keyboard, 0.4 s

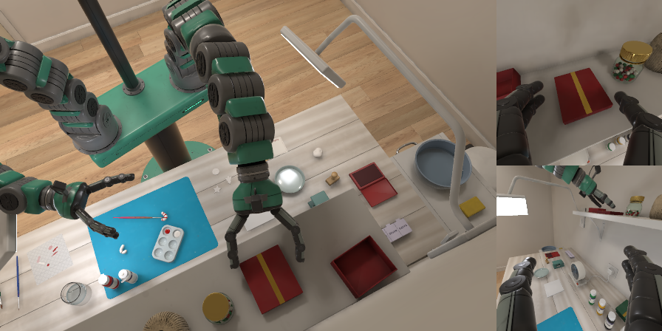R -347 767 287, 99 7 -9, -8 -13 -99, 126, tips 0 -75 146, 12 74 147, -12 74 147. L 0 665 138, 13 51 -85, -99 10 -10, 106, tips 0 63 146, 12 -61 147, -12 -61 147. Camera 1938, -5 89 44, 100 5 0

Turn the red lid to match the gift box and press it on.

L> d4 f22 s25 x1
